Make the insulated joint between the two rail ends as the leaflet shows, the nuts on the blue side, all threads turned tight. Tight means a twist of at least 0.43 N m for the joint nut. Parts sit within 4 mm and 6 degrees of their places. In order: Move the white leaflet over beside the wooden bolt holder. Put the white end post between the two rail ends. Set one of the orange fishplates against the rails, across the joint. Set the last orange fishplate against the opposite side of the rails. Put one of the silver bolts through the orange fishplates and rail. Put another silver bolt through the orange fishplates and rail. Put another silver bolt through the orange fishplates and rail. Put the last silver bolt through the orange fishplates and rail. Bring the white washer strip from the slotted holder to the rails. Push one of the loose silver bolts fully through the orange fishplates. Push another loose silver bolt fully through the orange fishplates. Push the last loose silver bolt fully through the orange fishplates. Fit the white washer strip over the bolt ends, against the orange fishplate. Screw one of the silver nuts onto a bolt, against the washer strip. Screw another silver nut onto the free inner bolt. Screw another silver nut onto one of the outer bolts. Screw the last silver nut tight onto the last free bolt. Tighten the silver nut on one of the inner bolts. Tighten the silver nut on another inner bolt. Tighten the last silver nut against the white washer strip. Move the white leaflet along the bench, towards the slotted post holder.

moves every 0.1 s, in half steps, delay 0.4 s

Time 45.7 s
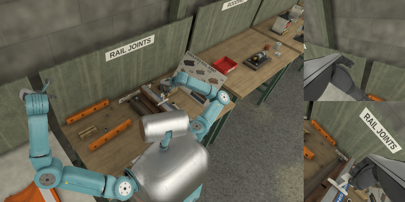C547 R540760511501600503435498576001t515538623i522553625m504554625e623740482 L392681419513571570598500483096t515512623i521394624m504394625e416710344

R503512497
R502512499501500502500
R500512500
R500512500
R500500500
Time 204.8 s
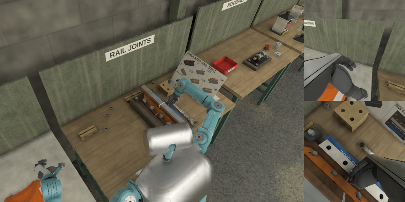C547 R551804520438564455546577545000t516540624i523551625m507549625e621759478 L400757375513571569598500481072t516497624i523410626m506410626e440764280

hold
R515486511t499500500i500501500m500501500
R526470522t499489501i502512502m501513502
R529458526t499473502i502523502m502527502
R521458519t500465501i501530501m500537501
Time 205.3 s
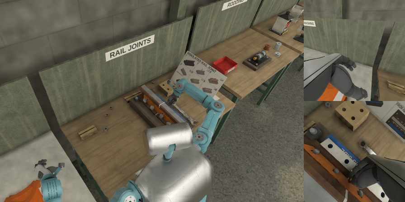C547 R550804519438564455546577545000t516540624i523551625m507549625e621759478 L400757375513571569598500481072t516497624i523410626m506410626e440764280

R510472510i500528499m499528499
Ri499518498m498517498
Rt500494499
hold
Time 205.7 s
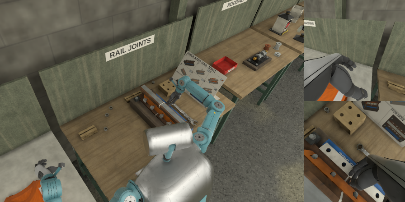C547 R554799523437564455546577545015t515531625i525562627m507561626e621758478 L400757375513571569598500481072t516497624i523410626m506410626e440764280

hold
hold
R502496499 L500496500
R502482499e499494498 L502482499e495500507
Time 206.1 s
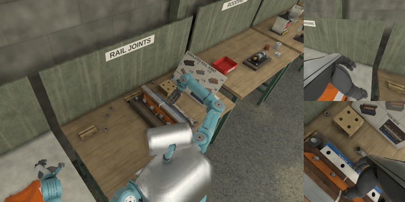C547 R556795524437564455546577545069t515505625i524589625m506589625e620757478 L400757375513571569598500481072t516497624i523410626m506410626e440764280

R502464499501500502500e495484497 L503466497e492492509
R502452499e492474496 L502452496501500502500e492476509
R503446500e487472497 L500446497e490466510
R498446501e486472499 L500446500e492460509
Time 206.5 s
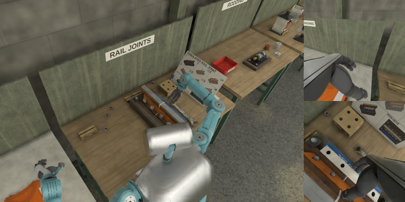C547 R556794524438564455546577545071t515504625i524590625m506590625e620757478 L400756375513571569598500481072t516497624i523410626m506410626e440764280

R498452501e487470497 L498452501e494458505
R500460500e490472498 L500460500e497462503
R500466500e490476498 L500464500e497466503
R498470501e490478498 L498470501e500470503
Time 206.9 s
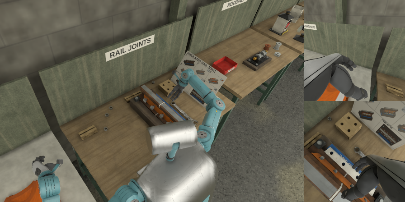C547 R556783524437564455545577546071t515504625i524590625m506590625e619752477 L400745374513570570598501481072t516497624i523410626m506410626e438760282

R498468501e487478497 L498468501e498470504
R500472500e486480496 L498470501e498474507
R498482501e486486496 L500480503499500498500e499484508
R498496501499500498500e489498499 L500496503e499496508
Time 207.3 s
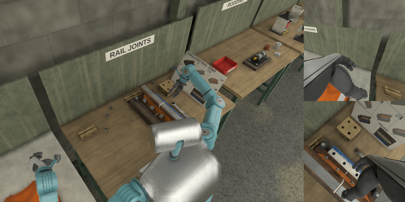C547 R556775524437564455545577546071t515504625i524590625m506590625e617746477 L400737374513570570598500481072t516497624i523410626m506410626e437752283

Re494506499 L498502501
hold
hold
hold
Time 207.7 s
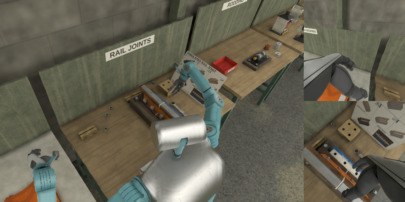C547 R556770524437564455545577546071t515504625i524590625m506590625e614742476 L400731375513571569598500481072t516497624i523410626m506410626e437746284

B499498500
B497489500
B495477500
B492465500
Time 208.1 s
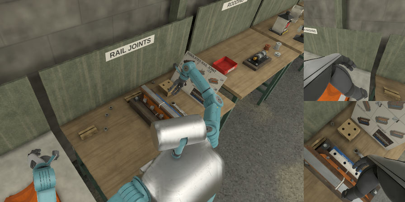C547 R556770524437564455546577545071t515504625i524590625m506590625e613743476 L400732375514571569598500481072t516497624i523410626m506410626e437747285

B489454500
R503500500 B487446501
B486442501
B486440500
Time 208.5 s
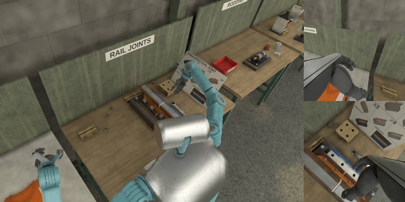C547 R562770527438564455546576545071t515504625i524590625m506590625e617743479 L405732378514571569598499481072t516497624i523410626m506410626e441747287

B486441500
B487445501
B488451501
B490460500
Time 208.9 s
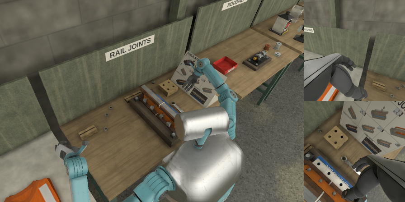C547 R584770538438564455546577545071t515504625i524590625m506590625e638743489 L428732388513571569598500481072t516497624i523410626m506410626e462747297

B493471500
L496502498 B496483500
hold
hold
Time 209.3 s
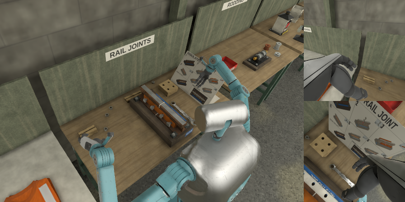C547 R606770549438564455545577545071t515504625i524590625m506590625e661743500 L450732399513571569598500482072t516497624i523410626m506410626e485747308

hold
hold
hold
hold
